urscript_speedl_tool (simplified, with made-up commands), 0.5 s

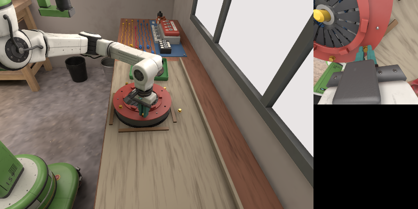R -25 582 569, 0 100 0, 85 0 -53, 13. Base. Camera 696, 4 68 73, 100 -6 0

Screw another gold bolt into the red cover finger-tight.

speedl(in_tool([0.000, 0.000, 0.001, -0.01, 0.00, 2.01]), a=5)
rq_move(233)
set_base([0.000, 0.000, 0.000])
